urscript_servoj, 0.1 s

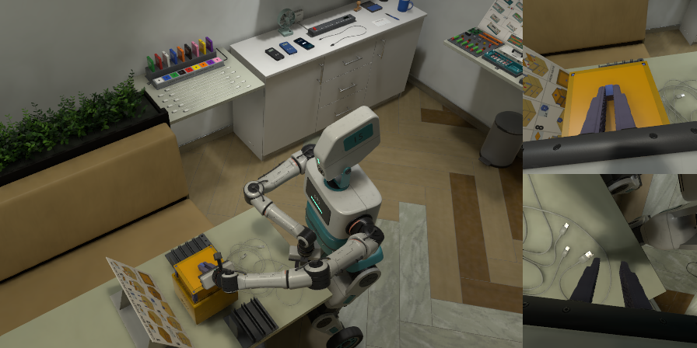R joints 81 -8 -99 107 -101 85 57, 236 99 48, 0 0 -100, -87 50 0, 36. L joints 106 23 -122 56 -12 53 -74, 651 32 246, 17 -77 -62, -98 -22 0, 13. Torso joints 309. Base. Camera 886 1101 1906, -28 -63 -72, -92 39 2
servoj([1.4223, -0.1420, -1.7271, 1.8705, -1.7544, 1.4859, 0.9865]) # right
rq_move(183) # right
servoj([1.8588, 0.3953, -2.1304, 0.9778, -0.2121, 0.9195, -1.2900]) # left
rq_move(229) # left
set_torso([0.309])
set_base([0.000, 0.000, 0.0000])

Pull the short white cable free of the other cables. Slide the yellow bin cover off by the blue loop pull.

servoj([1.4219, -0.1112, -1.7042, 1.8822, -1.7506, 1.5061, 1.1907]) # right
rq_move(255) # left
set_base([0.000, 0.000, -0.0001])
